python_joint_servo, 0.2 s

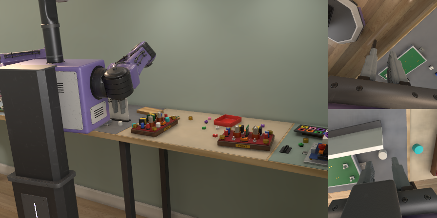R joints 106 0 57 67 -38 -80 89, 547 27 76, 0 -1 -100, -17 -99 1, 37. L joints 124 78 65 128 -43 -112 18, 390 291 184, -1 -1 -100, 92 38 -1, 23. Torso joints 722. Base. Camera -1060 -872 600, 89 36 -28, 36 -93 -5
right.servo_j([1.843, -0.001, 0.991, 1.175, -0.665, -1.398, 1.562])
right.gripper.move(0.037)
left.servo_j([2.161, 1.359, 1.128, 2.235, -0.745, -1.960, 0.315])
left.gripper.move(0.023)
torso.move(0.722)
base.move(0.000, 0.000, 0.000)

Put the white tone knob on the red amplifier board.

right.servo_j([1.812, -0.010, 0.972, 1.167, -0.692, -1.359, 1.551])
left.servo_j([2.161, 1.359, 1.128, 2.234, -0.745, -1.960, 0.314])
